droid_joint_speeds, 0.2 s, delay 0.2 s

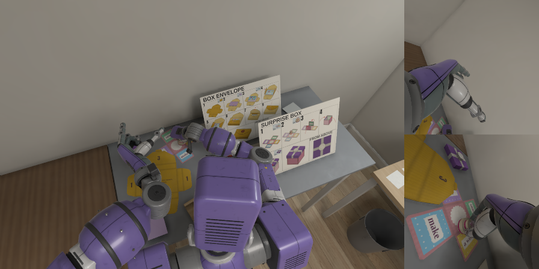R joints 99 23 -70 77 49 -59 -1, 672 -43 33, 26 -22 -94, 66 75 0, 12, tips 15 29 124, 16 66 125, 7 45 63, -10 43 56. L joints 37 142 48 138 -109 67 13, 431 113 515, 86 -51 -6, -50 -86 7, 72, tips 15 12 123, 15 -106 124, 7 -44 75, -10 -41 66. Torso joints 387. Base. Camera -8 86 1080, 53 -19 -83, -33 -94 0

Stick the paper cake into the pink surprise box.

[0.01, 0.01, 0.00, 0.01, 0.00, -0.01, 0.00, 1.00, 0.000, 0.000, 0.000, 0.000, 0.000, 0.000, 0.000, 0.000, 0.000, 0.000, 0.000, 0.000, 0.10, -0.19, -0.22, -0.04, 0.60, -0.25, -0.16, 0.25, 0.000, 0.000, 0.000, 0.000, 0.000, 0.000, 0.000, 0.000, 0.000, 0.000, 0.000, 0.000, -0.005, 0.000, 0.000, 0.00]
